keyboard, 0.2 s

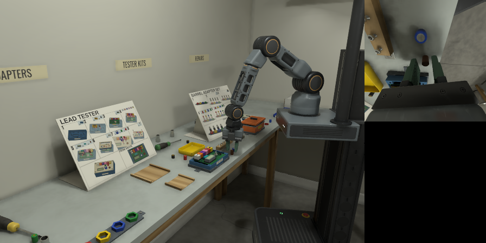R 247 505 1263, 0 100 0, 93 0 -36, 29. Base. Camera 540, 0 28 96, 100 1 0

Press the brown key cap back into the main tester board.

> f10
